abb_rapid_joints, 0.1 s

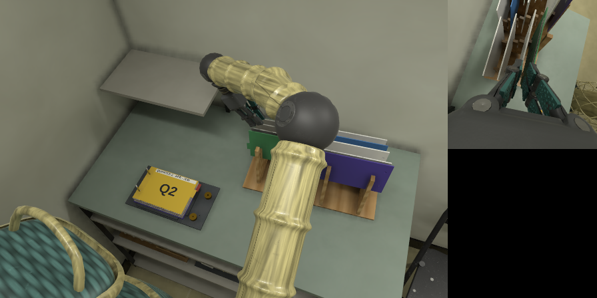R joints 122 2 48 79 -65 -89 145, 813 6 301, 3 -52 -85, -100 -6 0, 12. Torso joints 709. Base. Camera 91 -293 1213, 51 31 -80, 39 -92 -11
MoveAbsJ [121.7,2.1,48.0,79.2,-65.5,-89.0,145.2], vmax, fine, tool0;
g_MoveTo 12.0;
Set_torso [708.6];
Set_base [0.0,0.0,0.0];

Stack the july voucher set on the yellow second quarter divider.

MoveAbsJ [120.1,1.9,47.5,79.5,-66.5,-87.7,146.3], vmax, fine, tool0;
